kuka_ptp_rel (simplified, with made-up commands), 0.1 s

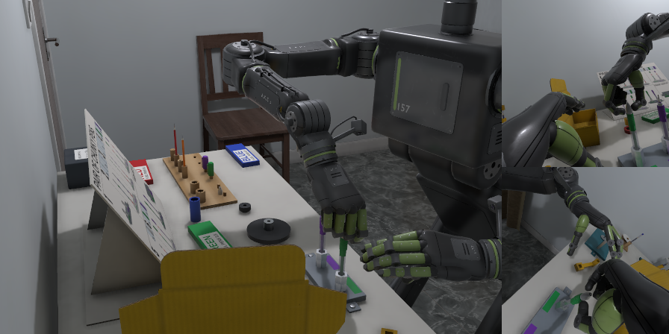R joints 91 18 -98 102 88 -45 2, 399 96 120, 0 0 -100, 14 99 0, 9, tips 17 30 106, 18 64 108, 6 44 74, -10 40 66, -22 39 60. L joints -14 13 23 127 83 -57 -27, 397 201 122, 42 -67 -61, -74 14 -66, 96, tips 15 12 123, 21 -106 124, 4 -106 125, -13 -107 122, -28 -104 102. Torso joints 396. Base. Camera 967 656 600, -51 -76 -40, -83 56 -1

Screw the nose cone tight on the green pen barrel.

R: PTP_REL {A1 -1.89, A2 -1.22, A3 2.39, A4 -3.96, A5 6.12, A6 -4.17, A7 -12.25}
